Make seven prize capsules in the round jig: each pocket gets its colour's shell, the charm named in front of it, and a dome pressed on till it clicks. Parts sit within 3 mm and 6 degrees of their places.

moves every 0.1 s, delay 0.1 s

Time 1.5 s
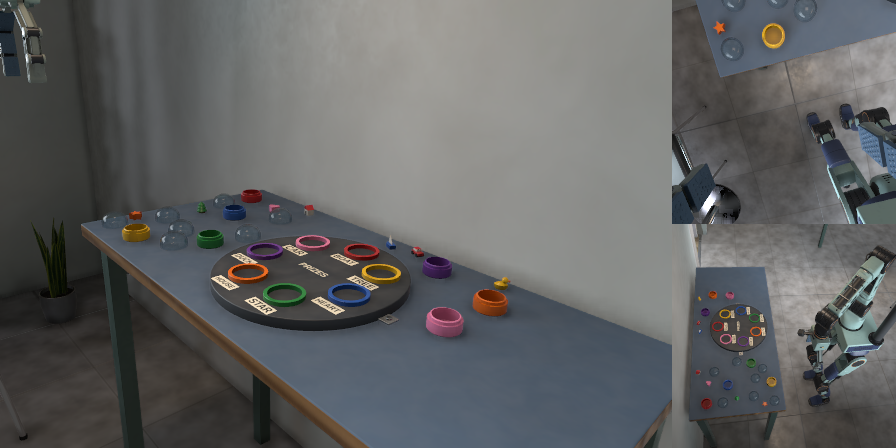C519 R364522490500600500568500427138e352428406

hold
R499504499
R498511497
R496521495
R495530493500500500460
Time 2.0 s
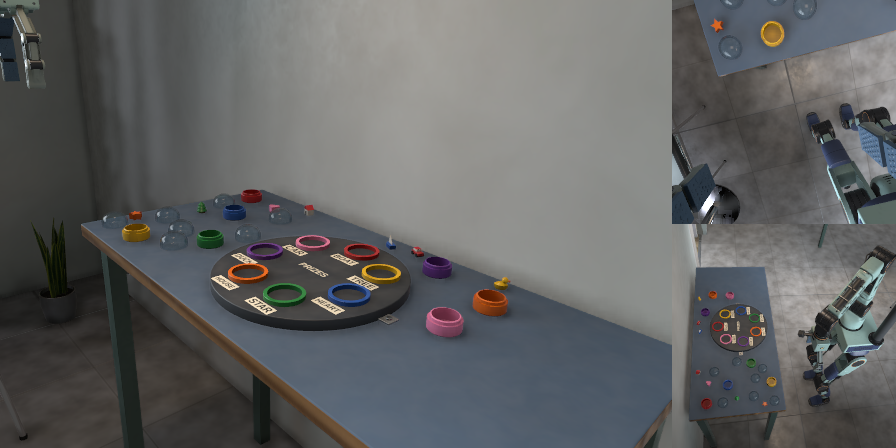C519 R363527489500600500568500427138e352428406

R494539491500500500460
R493544490501500500460
R492547489501500500460
R492546489500500500460
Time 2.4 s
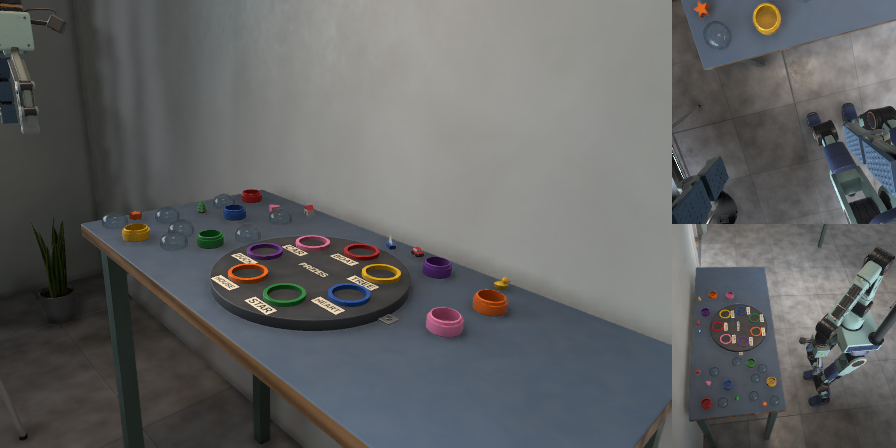C519 R360546484500600500568500427104e352429410

R492547489500500500464
R492547489
R492547489
R492546490
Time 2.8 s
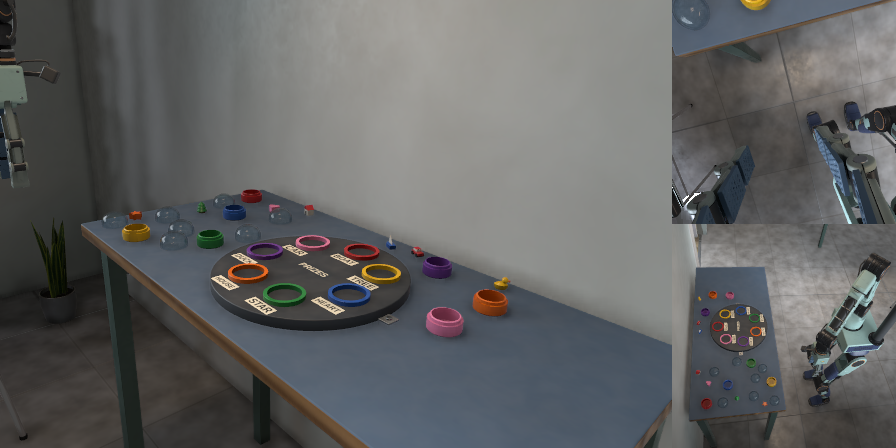C519 R357566479500600500568500427068e352432419

R494542490
R496533493
R497523495
R498515497
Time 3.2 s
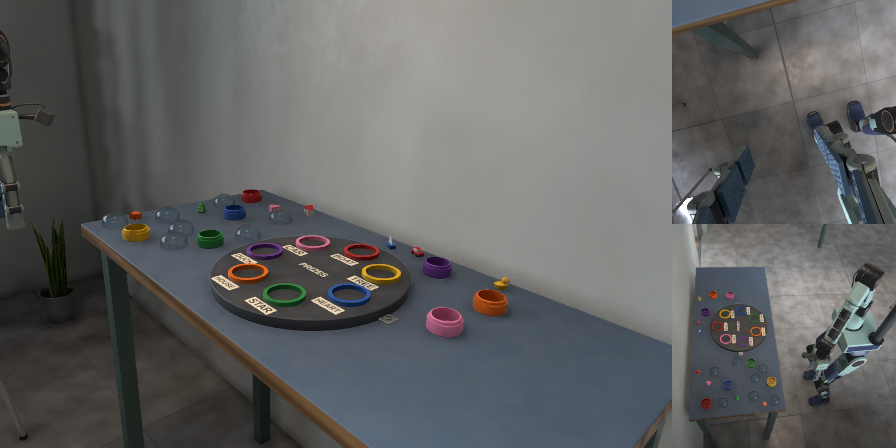C519 R355581476500600500568500427068e352436429

R499508499
hold
hold
hold
R500500500 B504500500
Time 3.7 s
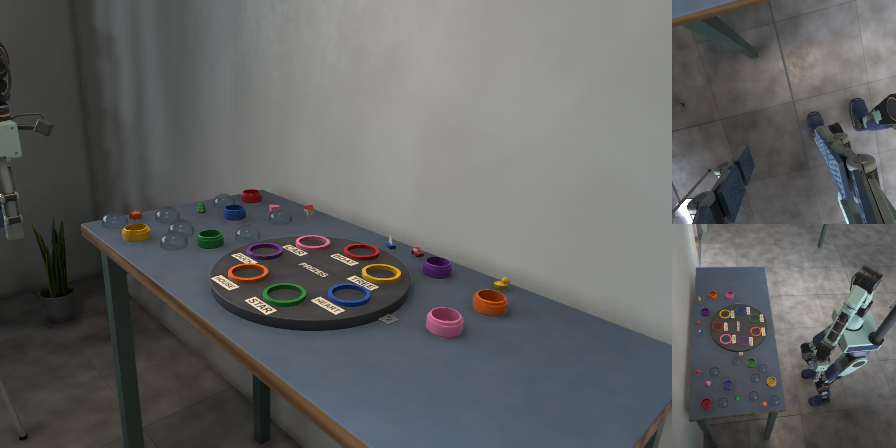C519 R354583476500600500568500427068e352437431

B514500500
B527499500
B540499500
B551499500
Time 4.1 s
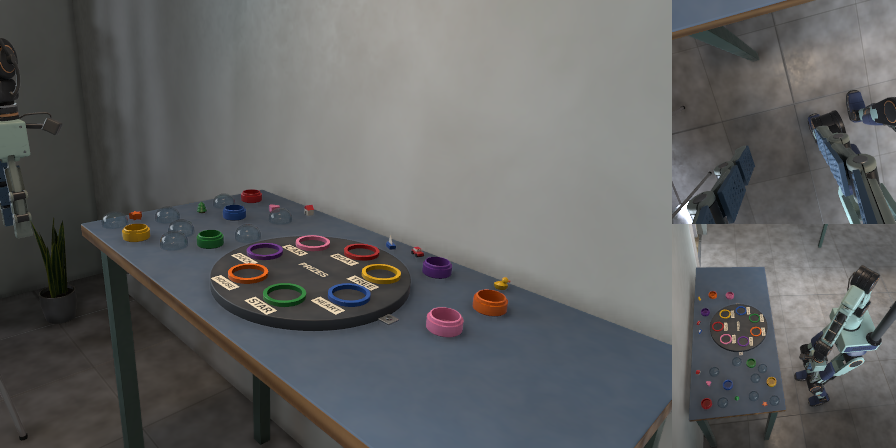C519 R362583482500600500568500427068e360437438

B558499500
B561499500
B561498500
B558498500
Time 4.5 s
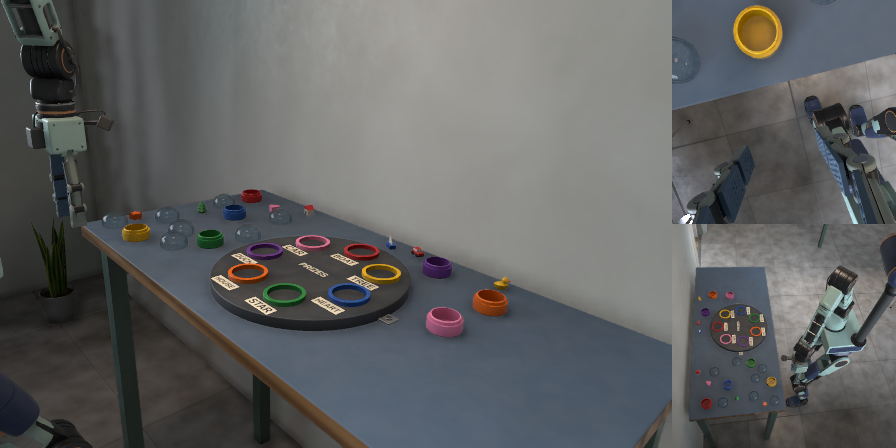C519 R379583498500600500568500427068e379437455

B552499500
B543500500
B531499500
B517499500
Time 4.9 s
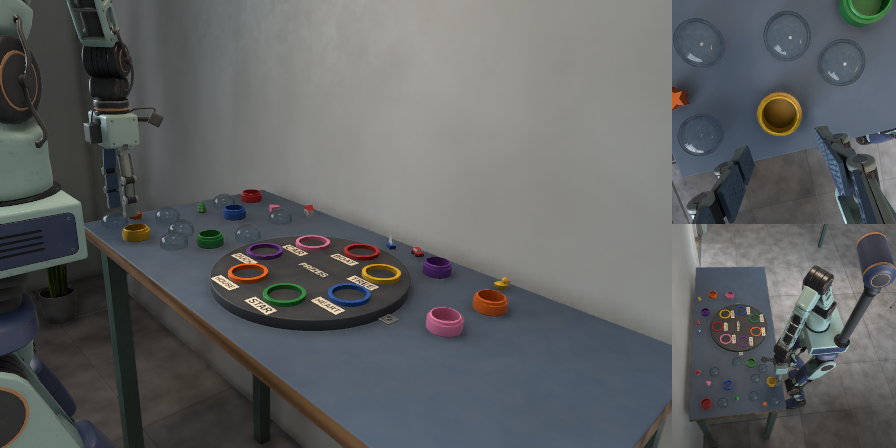C519 R395584512500600500568500427068e394437468

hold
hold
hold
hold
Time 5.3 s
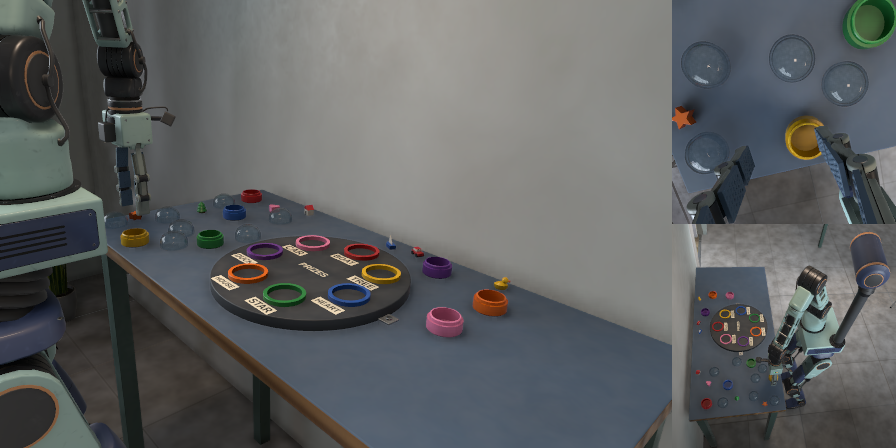C519 R397583514500600500568500427068e395437469

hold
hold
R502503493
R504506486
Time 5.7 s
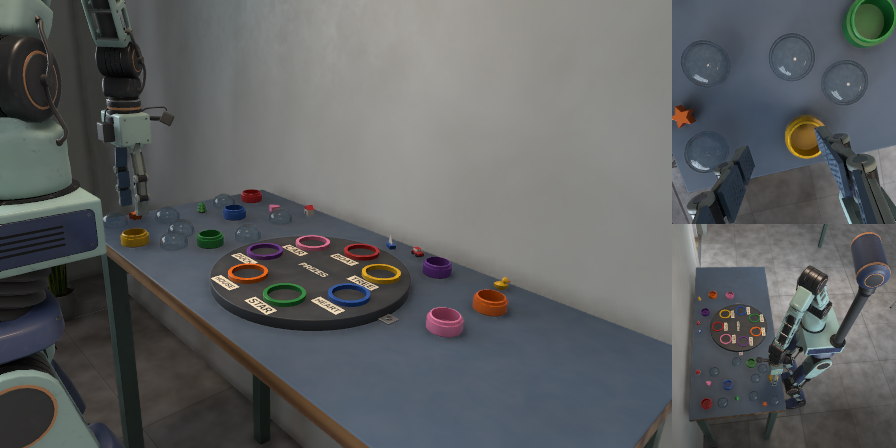C519 R397583513500600500568500427068e395437469

R505511483
R504516485500501500500
R502516491
R501513497
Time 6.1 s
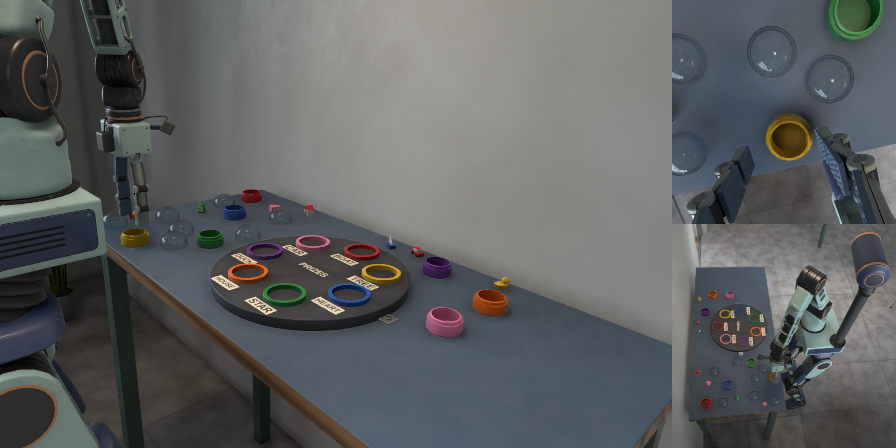C519 R399589507500600500567500426068e396439471

R500514500
R500516501500500500478
R500512500
hold
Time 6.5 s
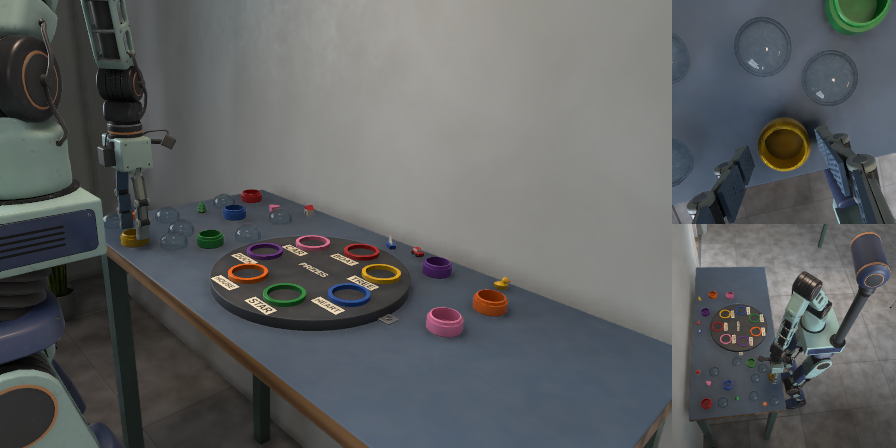C519 R399595507500600500567500426065e397442477

hold
hold
hold
hold
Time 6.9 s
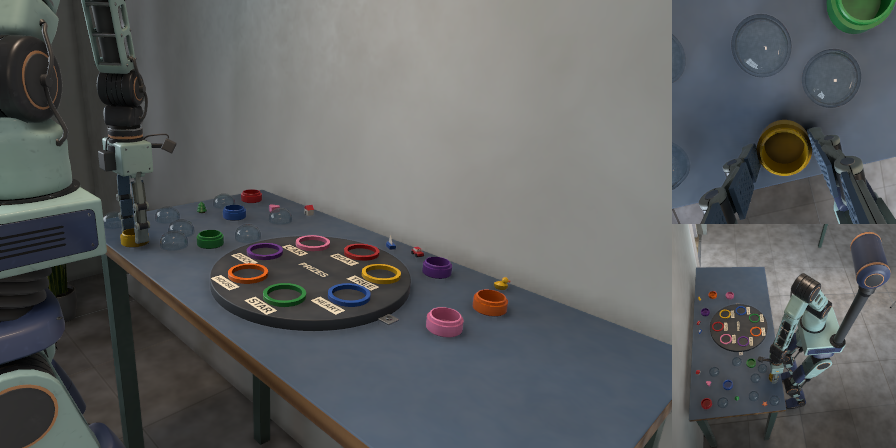C519 R399596506500600500567500426053e397443477

R500500500500500500490
hold
hold
R501492500
R503483499
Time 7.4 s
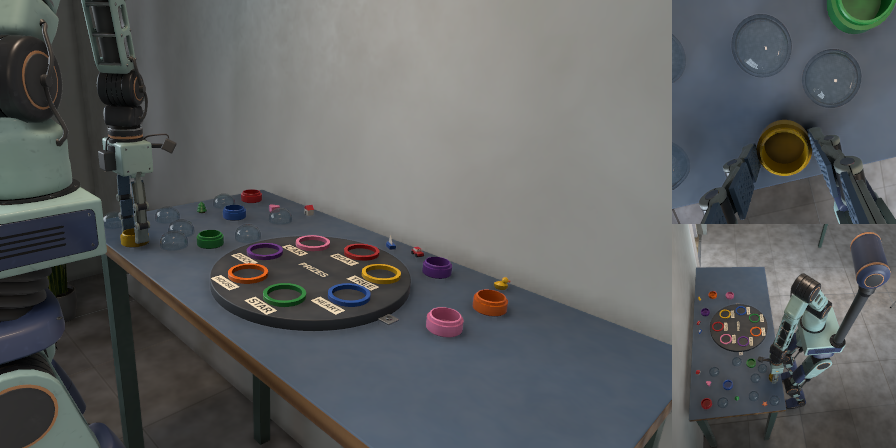C519 R399595507500600500567500426053e397442476

R511476496
R521472493
R535476488
R545485484
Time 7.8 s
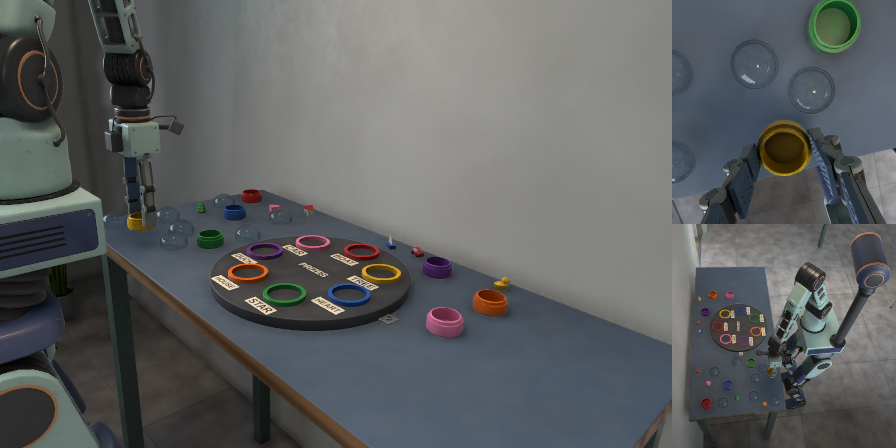C519 R408584503500600500567500426053e401435464

R550494483
R552498483
R552500483
R551501483
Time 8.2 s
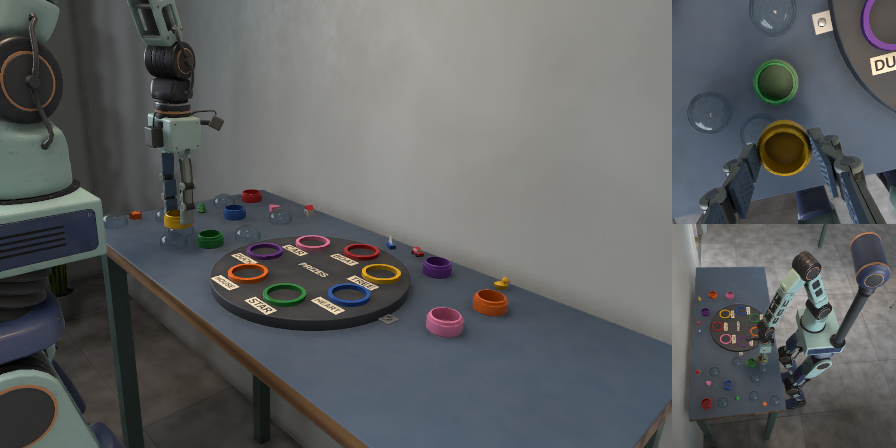C519 R430582496499600500567501426053e411434458

R550501482
R551501482
R552501482
R552500483
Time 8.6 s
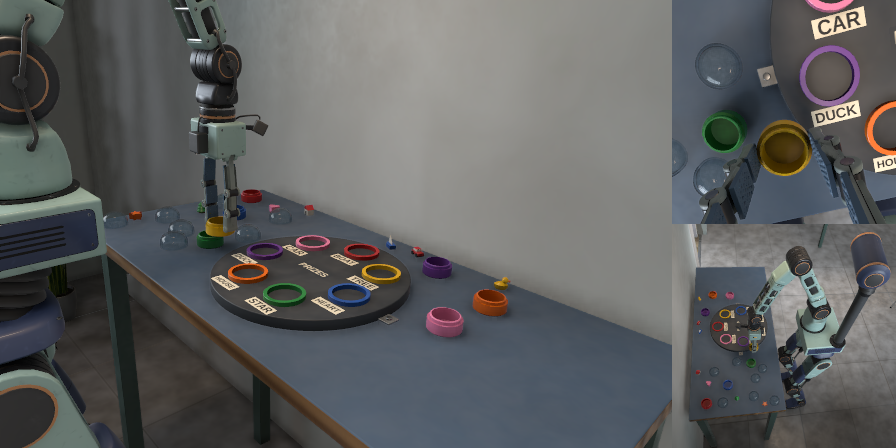C519 R452583488499600500567501426053e422436455

R551500483
R551500483
R552501482
R551501483
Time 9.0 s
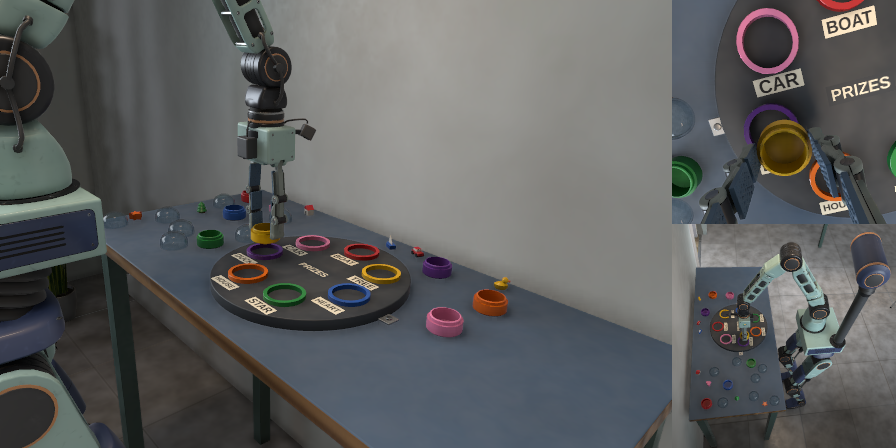C519 R475583480499600500567501426053e433440452

R550500483
R551500483
R551501483
R550501483
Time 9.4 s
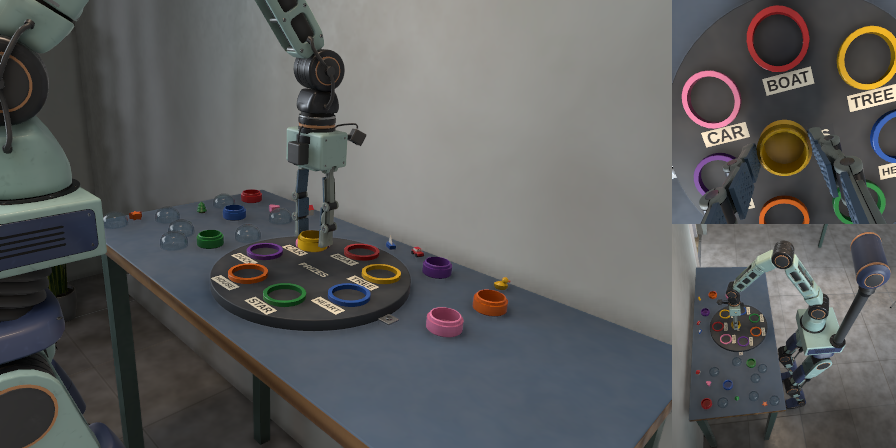C519 R497583473499600500567501426053e445447448

R550501483
R549502483
R542504486
R532505489
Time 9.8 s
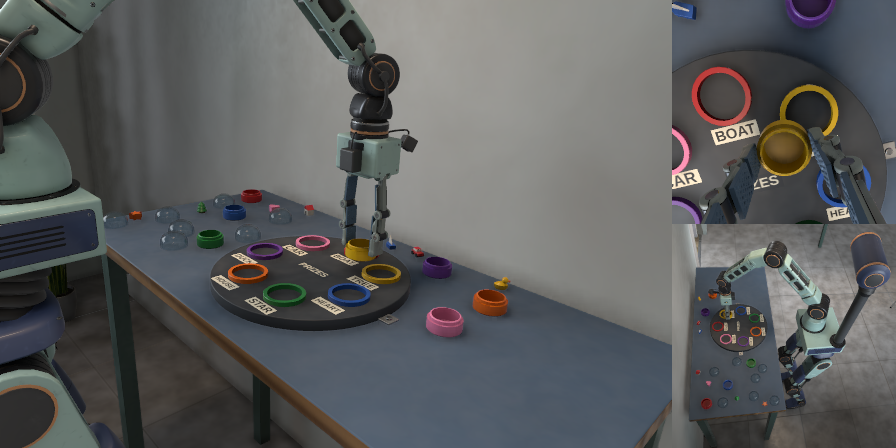C519 R517584466499600500567501426053e456455445

R520505493
R511506497
R504504499
hold
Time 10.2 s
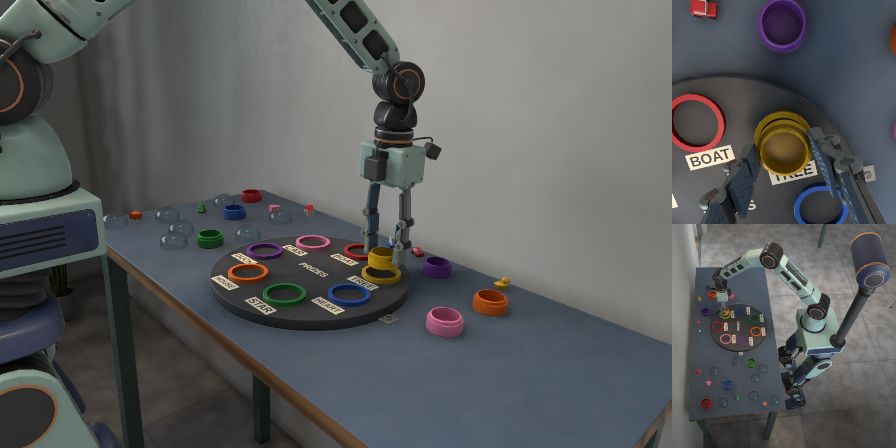C519 R523586464500600500567500426053e459459444

hold
hold
R498503501
R496507501
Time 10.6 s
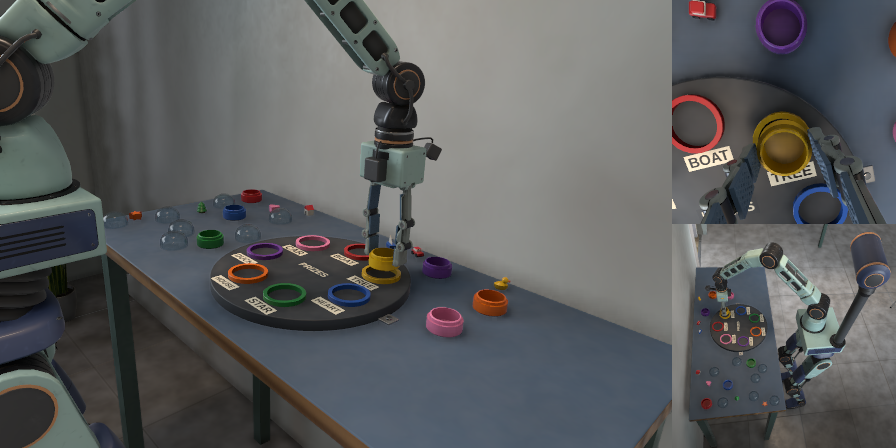C519 R523587464500600500567500426053e459459445

R497509501
R500510500
R500509500
R500507500500500500511
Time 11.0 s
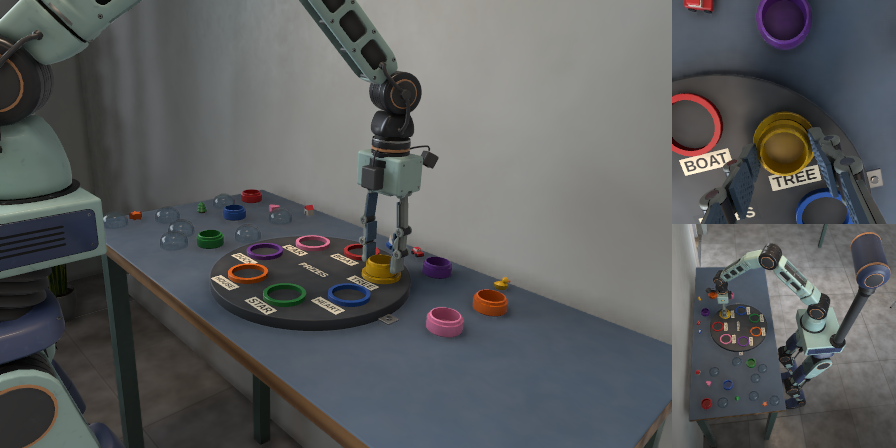C519 R522591464500600500567500426053e460461445

R500503500
hold
hold
hold
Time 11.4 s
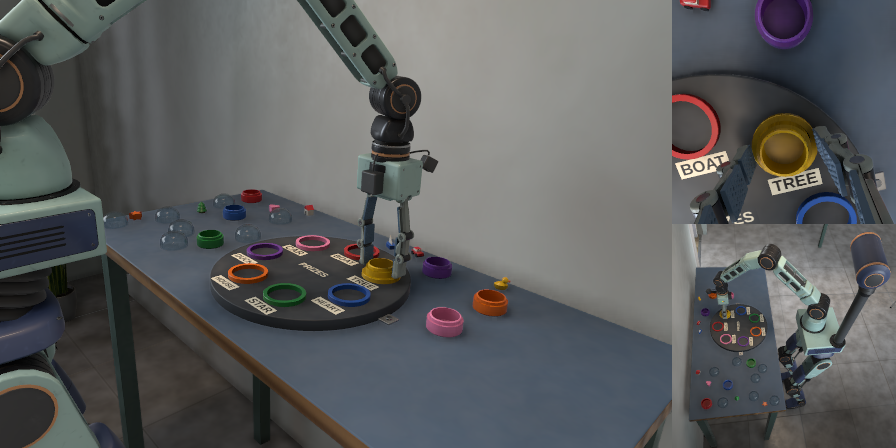C519 R522592464500600500567500426064e461461445

hold
R502494501
R505488502
R513485507
R521486511500500500504
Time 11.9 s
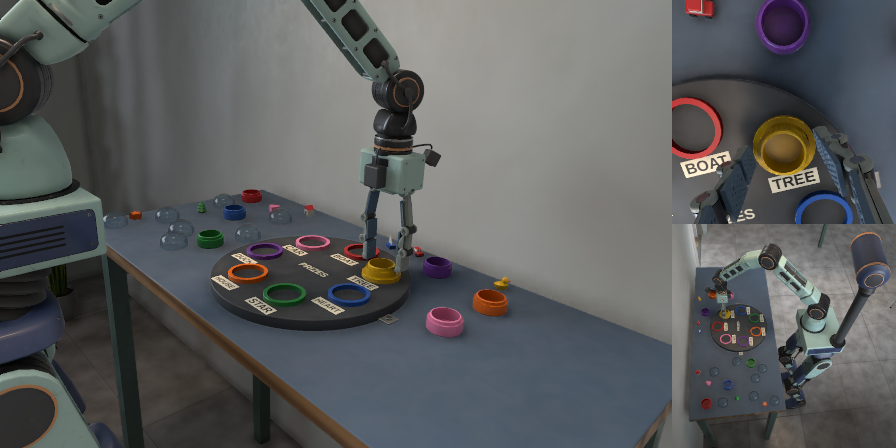C519 R525587465500600500567500426064e460461445

R529492516
R535497518
R538501520
R537504519
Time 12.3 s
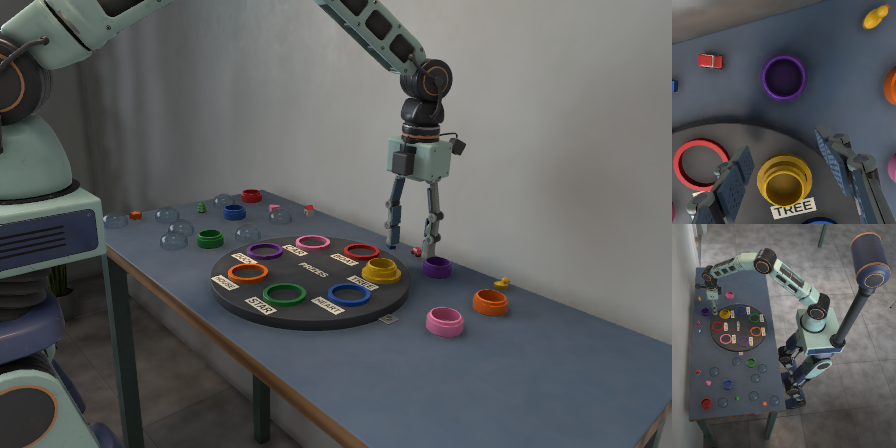C519 R539585473499600500568500426068e467472449

R530506516501501499500
R523506511
R515506507
R508506504
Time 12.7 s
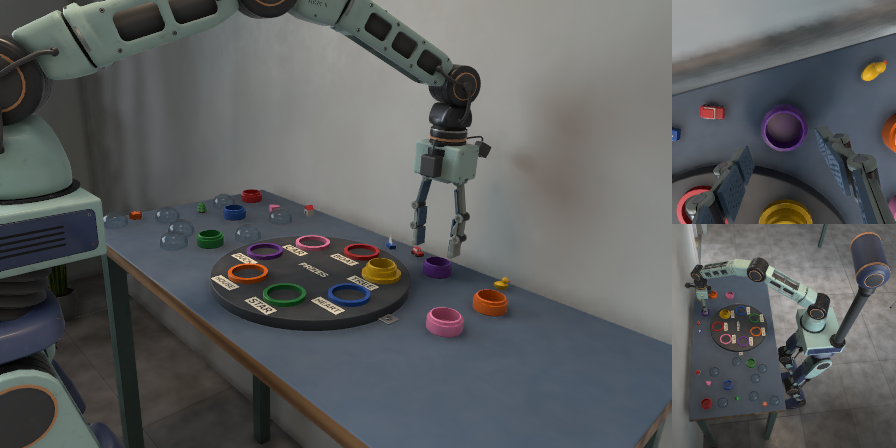C519 R549588478500600500567500426068e472485452

R503504502
hold
hold
hold
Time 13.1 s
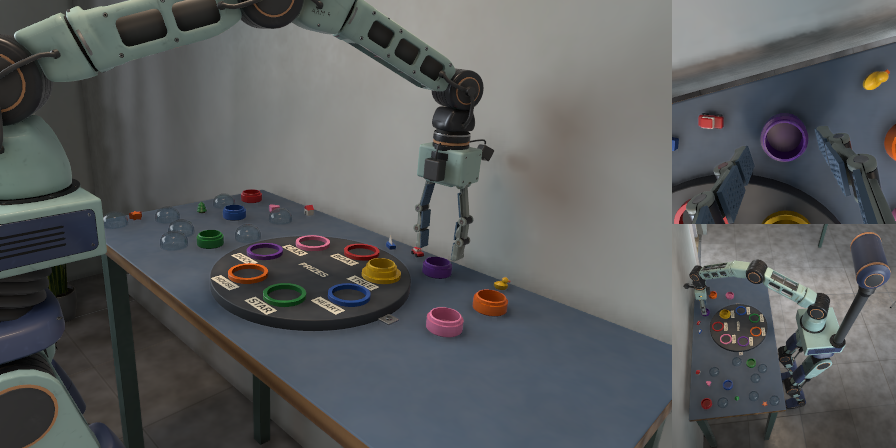C519 R550589479500600500567500426068e473486452

R500508500
R500516500
R500518500
R501513500500500500478
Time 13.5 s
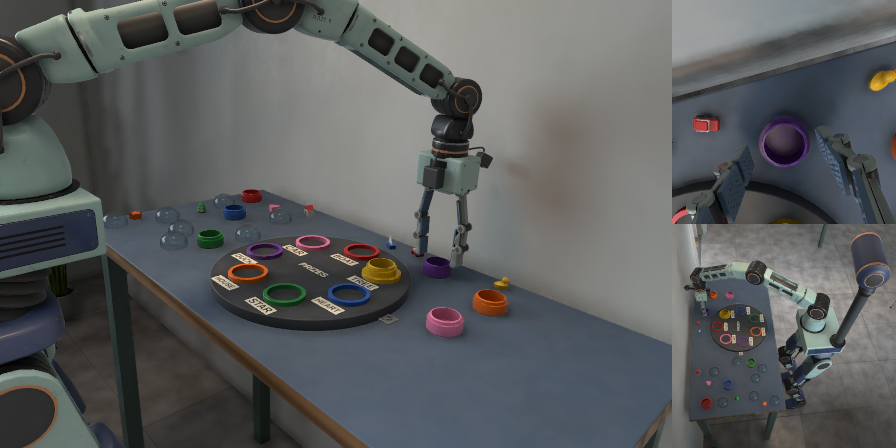C519 R550595479500600500567500426068e474489452

R500508500
hold
hold
R500500500
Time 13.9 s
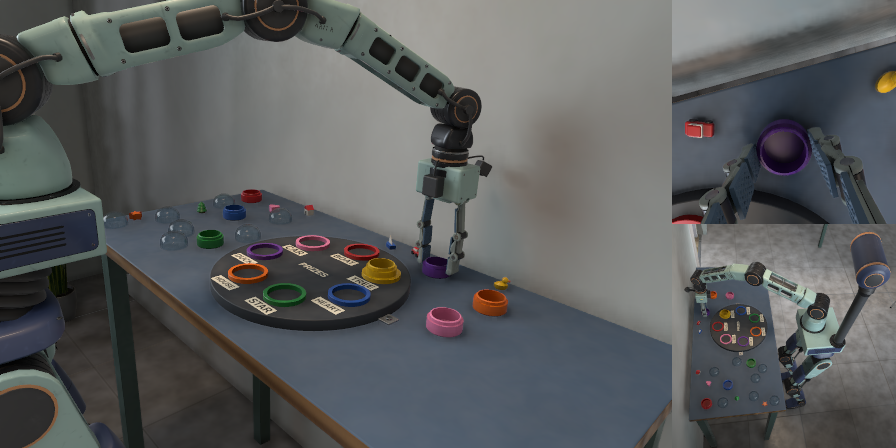C519 R550596479500600500567500426053e474490452

hold
hold
R500500500500500500490
hold
hold
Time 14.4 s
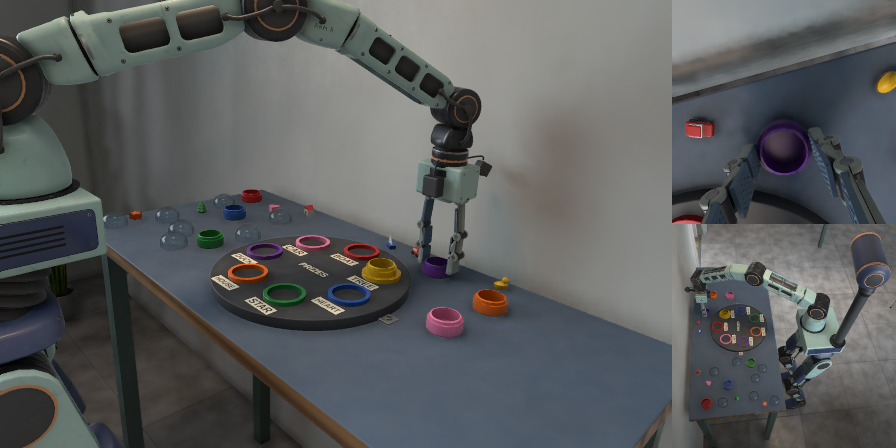C519 R550596479500600500567500426053e474490452

R498493500
R493485501
R482480502
R471480503
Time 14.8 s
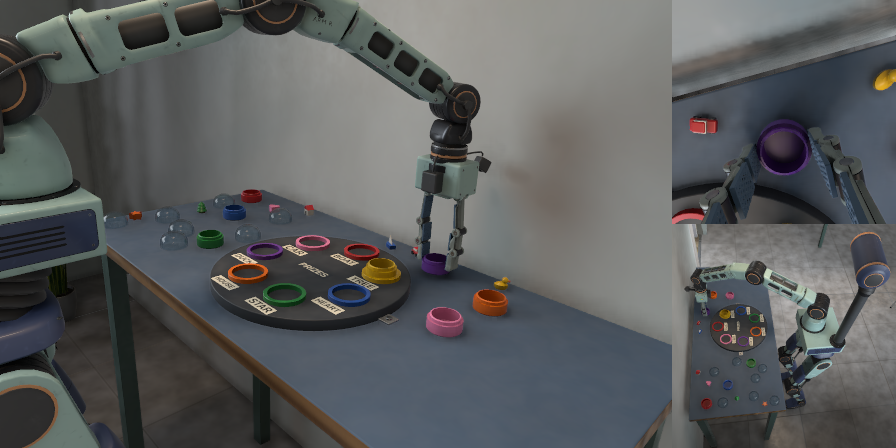C519 R548592479500600500567500426052e471483452

R460482504
R453486505
R450492505
R449495505
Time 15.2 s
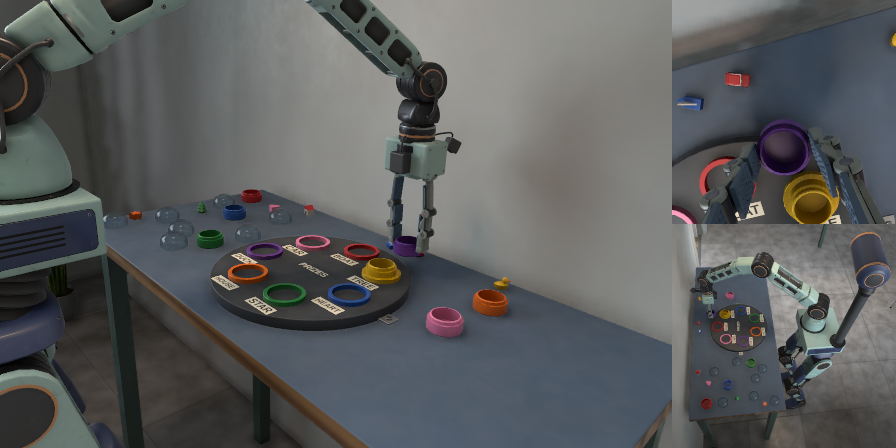C519 R530585481501600501567500426052e460464453

R449497504
R448497504
R449498504
R449498505
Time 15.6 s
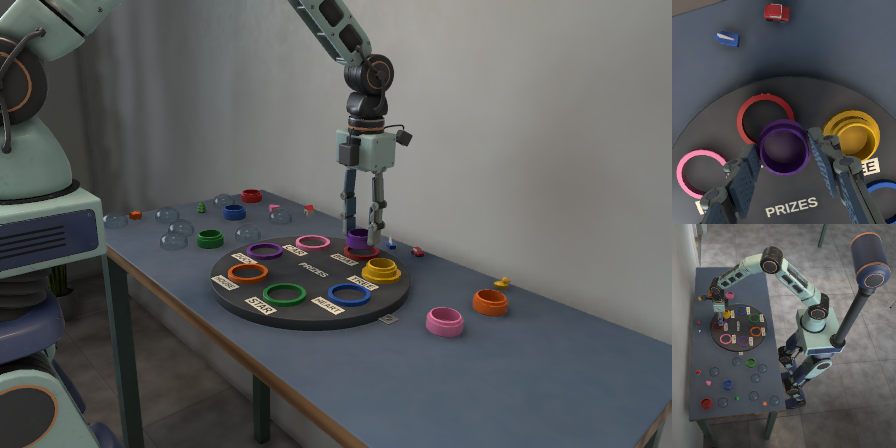C519 R508584483501600501567500426052e449452454

R449499505
R448499505
R448501505
R450503505
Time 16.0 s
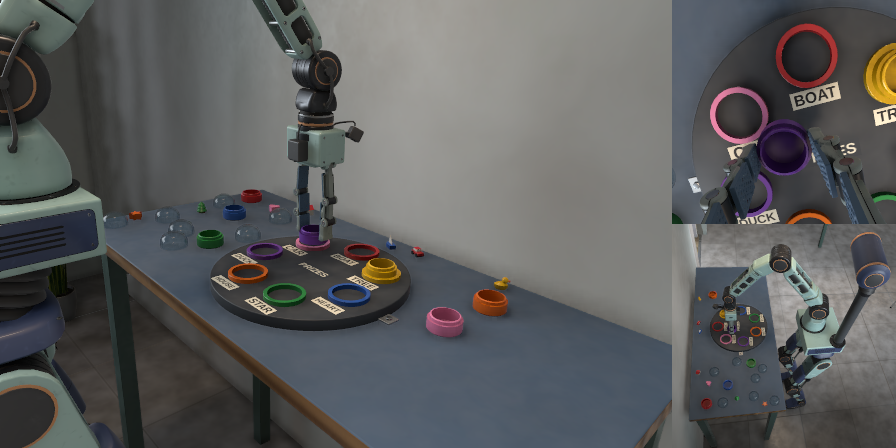C519 R486583485501600501567500426052e437444455

R459505504
R469507503
R482508501
R492508501
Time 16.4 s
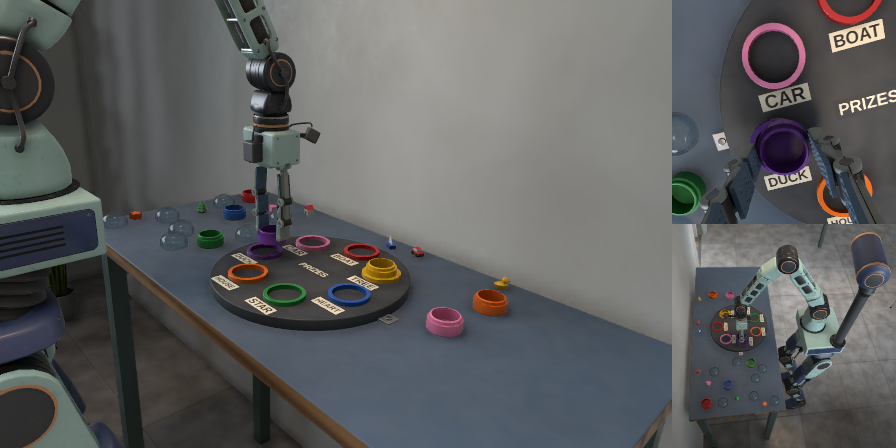C519 R469586486500600500567500426052e432441457

R497505500
hold
hold
hold
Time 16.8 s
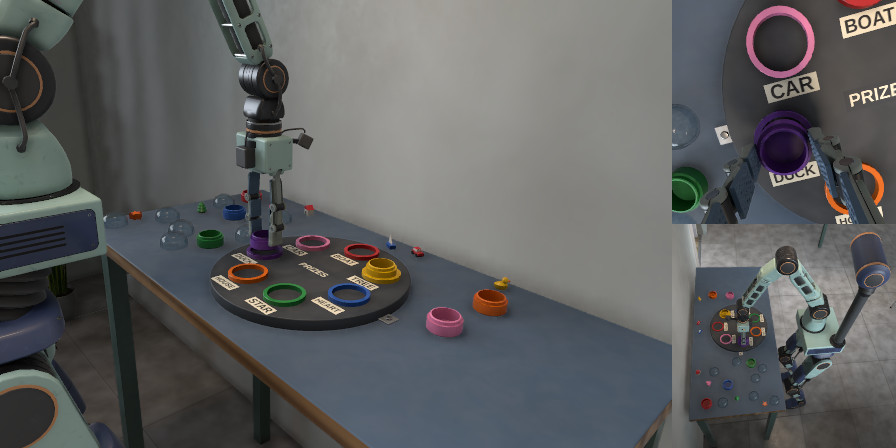C519 R468587486500600500567500426052e432442457

R500505500
R500509500
R500510500
R501507500500500500511
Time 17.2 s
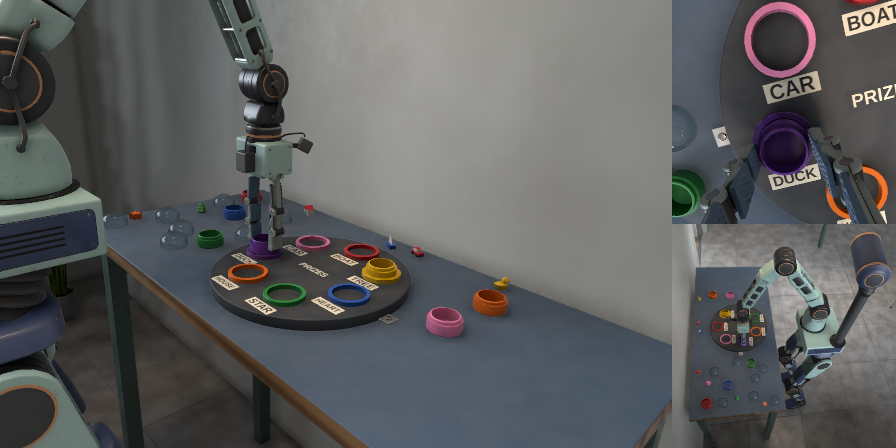C519 R468590486500600500567500426052e434444459

R500504500
R500502500
hold
hold
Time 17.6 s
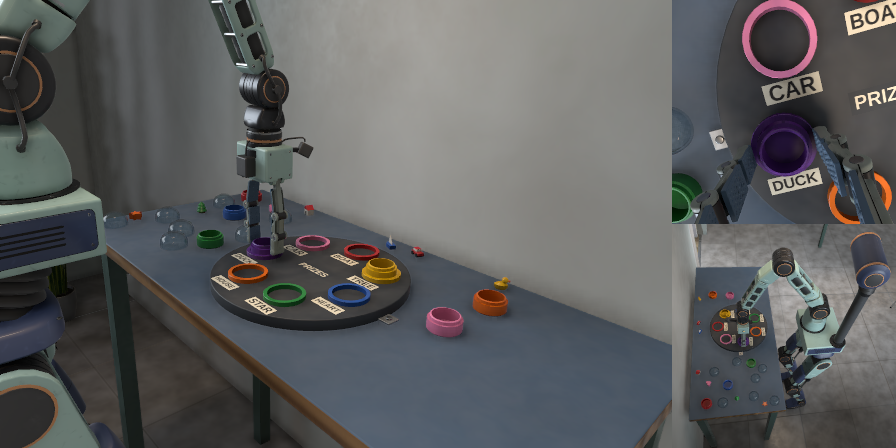C519 R468592486500600500567500426064e435444459

hold
R500492501
R499485505
R497480515
R494480527499500500504
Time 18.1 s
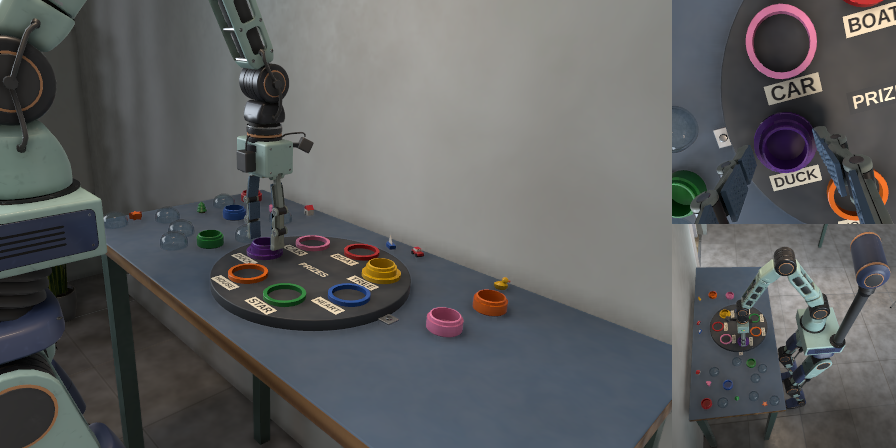C519 R468588488500600500567500426064e431442458

R492485539
R490492546
R490498548
R490501551
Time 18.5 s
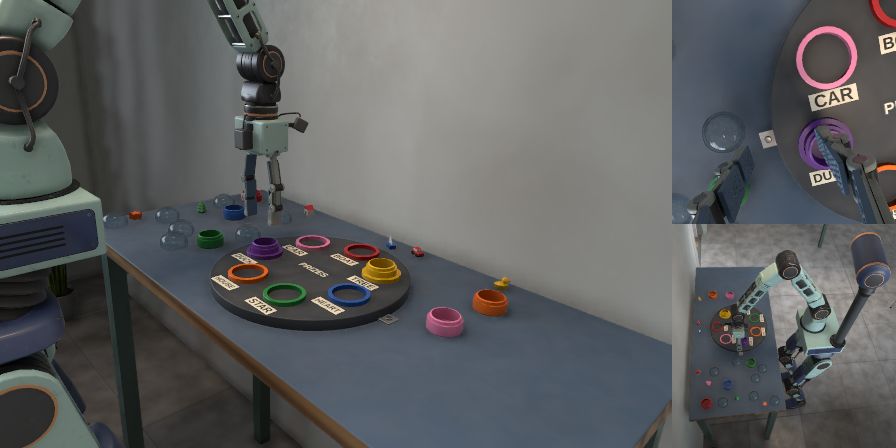C519 R464582505500600499567499426068e427444466

R490502551
R490502549
R489502550
R490503550
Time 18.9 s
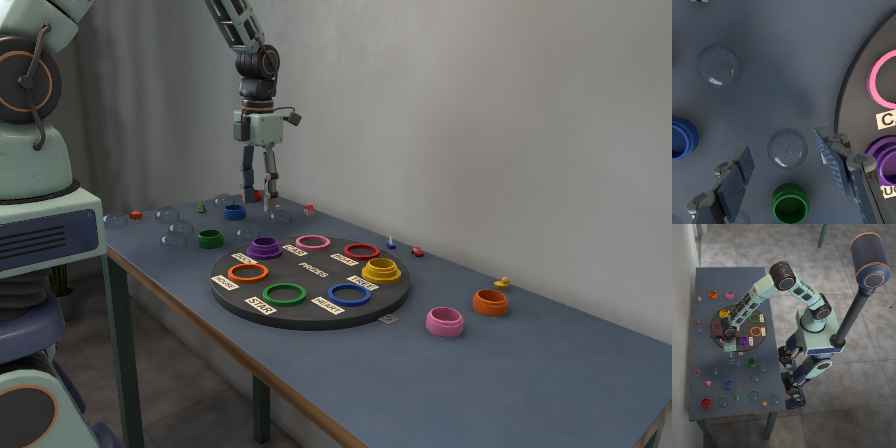C519 R460583527500600499567499426068e425451477

R490503551
R490502549
R489502550
R490502550
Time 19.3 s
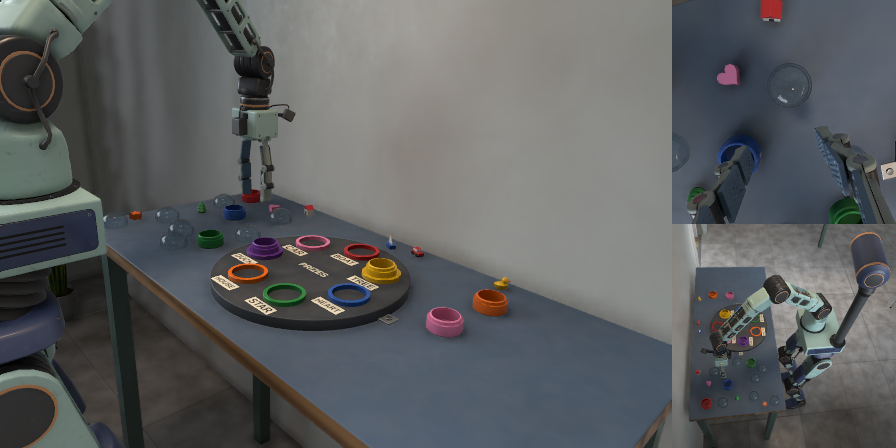C519 R455584551500600499567499426068e423461489

R490502550
R490502549
R490503549
R491504548
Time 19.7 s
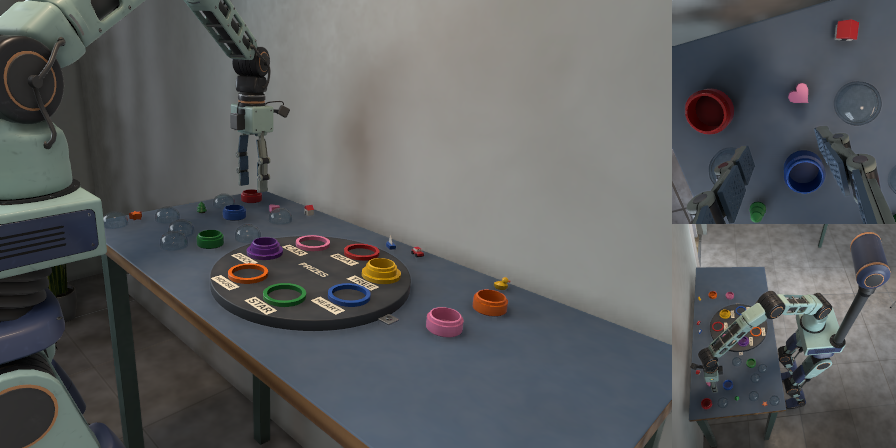C519 R450585573500600499567499426068e421476500

R492505542
R495506532
R497506520
R499506511
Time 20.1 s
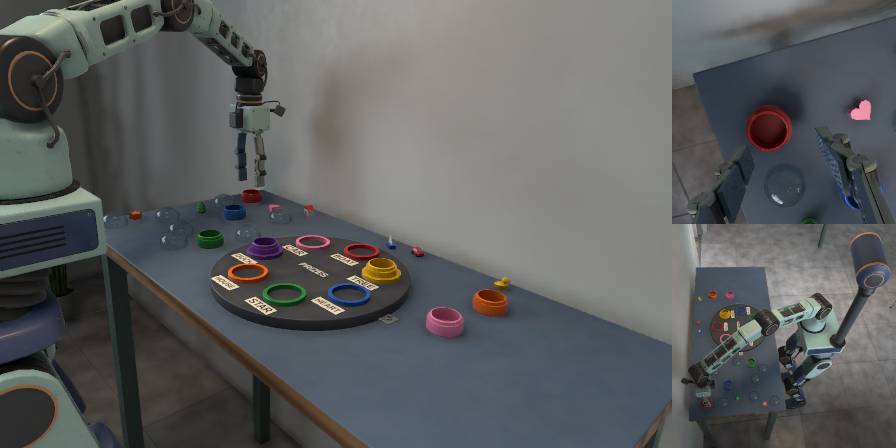C519 R448587586500600499567499426068e420493507

hold
R500501502
hold
R500500500
